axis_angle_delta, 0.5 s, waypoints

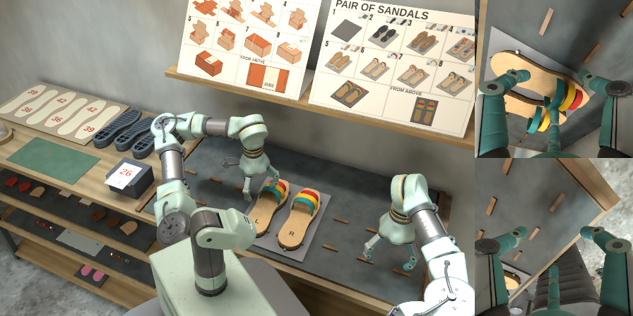R 517 -62 118, 0 0 -100, -74 -67 0, 93, tips 0 -55 147, 48 28 147, -47 27 147. L 350 347 107, 5 -1 -100, -7 100 -2, 85, tips 0 50 147, 43 -25 146, -44 -24 144. Base. Camera -174 -482 1076, 37 66 -65, 86 -50 -2

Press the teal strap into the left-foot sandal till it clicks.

right position: 0.1 0.1 0.0; rotation: -0.70 0.23 -0.68 0.9; gripper: 9.3; thumb: 0.0 0.0 0.0; index: 0.0 0.0 0.0; middle: 0.0 0.0 0.0
left position: -0.2 0.2 1.9; rotation: 0.34 0.94 0.01 3.3; gripper: 8.4; thumb: 0.0 -0.1 0.0; index: -0.1 0.0 0.0; middle: 0.2 -0.2 0.5
base: 0.0 0.0 0.0
